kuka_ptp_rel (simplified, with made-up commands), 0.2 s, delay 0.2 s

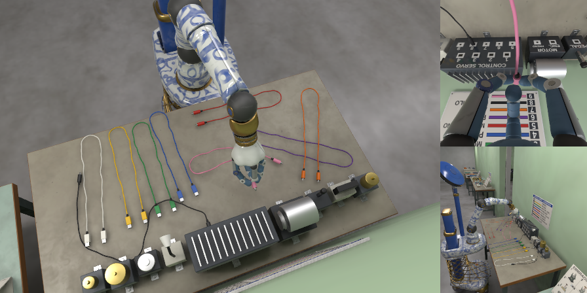R joints 26 18 35 86 -18 47 -46, 644 6 216, 54 -1 -84, 43 86 27, 13, tips 0 -7 146, 10 13 142, 18 -10 95. Torso joints 402. Base. Camera 858 -187 1086, -37 15 -92, 33 94 2

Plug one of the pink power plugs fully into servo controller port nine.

PTP_REL {A1 2.62, A2 1.55, A3 -1.76, A4 1.25, A5 -0.02, A6 -2.81, A7 -1.38}
GRIP(0.4)
